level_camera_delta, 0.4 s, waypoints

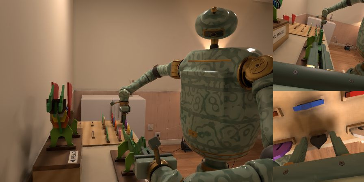R -78 400 1406, 0 100 0, -23 0 97, 52. L 39 267 616, -24 -1 97, 97 0 24, 6. Base. Camera 428, 0 12 99, 100 -4 0

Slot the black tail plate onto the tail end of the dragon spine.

R500500500500500499460 L500501501500500500494 B500500500
